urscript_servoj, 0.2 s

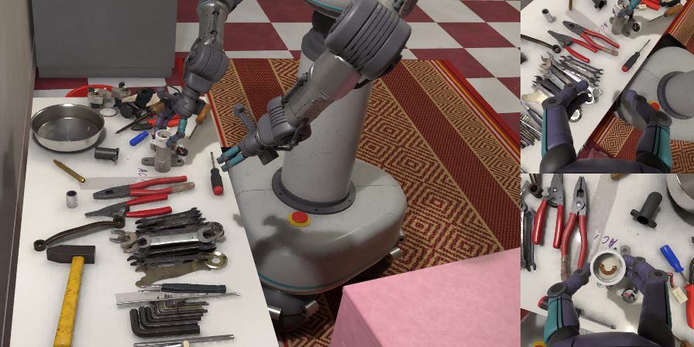R joints 47 18 84 86 -162 -58 162, 331 -8 76, 47 17 -87, 35 -94 0, 27, tips 0 -19 95, 8 20 96, -8 19 96. L joints 109 64 10 124 -50 10 25, 235 198 165, 31 -54 -78, -84 -55 4, 40, tips 0 26 96, 8 -25 97, -8 -25 97. Torso joints 16. Camera 475 1153 838, -24 -78 -58, -97 21 11
servoj([0.8162, 0.3109, 1.4586, 1.5059, -2.8334, -1.0037, 2.8221]) # right
rq_move(171) # right
set_thumb([0.000, -0.019, 0.095]) # right
set_index([0.008, 0.020, 0.096]) # right
set_middle([-0.008, 0.019, 0.096]) # right
servoj([1.8955, 1.1169, 0.1749, 2.1679, -0.8642, 0.1721, 0.4395]) # left
rq_move(134) # left
set_thumb([0.000, 0.026, 0.096]) # left
set_index([0.008, -0.025, 0.097]) # left
set_middle([-0.008, -0.025, 0.097]) # left
set_torso([0.016])

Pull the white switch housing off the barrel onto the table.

servoj([0.8164, 0.3111, 1.4589, 1.5069, -2.8335, -1.0046, 2.8226]) # right
rq_move(217) # right
set_thumb([0.000, -0.011, 0.093]) # right
set_index([0.008, 0.012, 0.095]) # right
set_middle([-0.008, 0.013, 0.095]) # right
rq_move(132) # left
set_middle([-0.008, -0.026, 0.097]) # left
